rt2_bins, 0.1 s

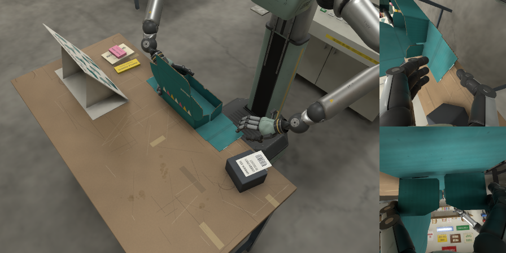R 539 -107 51, -3 86 -50, -100 -3 1, 126, tips 0 -94 132, 23 90 136, 0 90 136, -23 92 135. L 483 292 47, 38 -68 -63, -31 54 -78, 56, tips 0 38 145, 23 -36 146, 0 -36 146, -23 -36 147. Base. Camera 1143 722 1053, -39 -47 -79, -78 63 1

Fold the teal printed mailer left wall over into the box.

0 128 128 128 128 128 128 0 128 128 128 128 128 128 128 128 128 128 128 128 128 120 124 128 128 128 140 128 128 128 128 128 128 128 128 128 128 128 128 128 128 128
